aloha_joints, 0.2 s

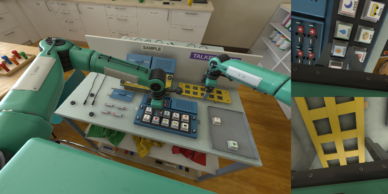R joints 84 29 -97 70 -91 79 -48, 718 -201 22, 0 0 -100, -100 0 0, 110. L joints 91 29 -103 114 85 -70 -3, 484 40 50, 1 -13 -99, -100 -2 0, 36. Torso joints 579. Base. Camera 131 20 566, 63 17 -76, 26 -97 0
[1.583, 0.505, -1.806, 1.990, 1.485, -1.222, -0.054, 0.32, 1.474, 0.504, -1.689, 1.217, -1.594, 1.385, -0.846, 1.00, 0.579, 0.000, 0.000, 0.000]

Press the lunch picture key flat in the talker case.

[1.583, 0.504, -1.806, 1.990, 1.485, -1.222, -0.054, 0.32, 1.474, 0.505, -1.689, 1.218, -1.592, 1.386, -0.846, 0.91, 0.579, 0.000, 0.000, 0.000]
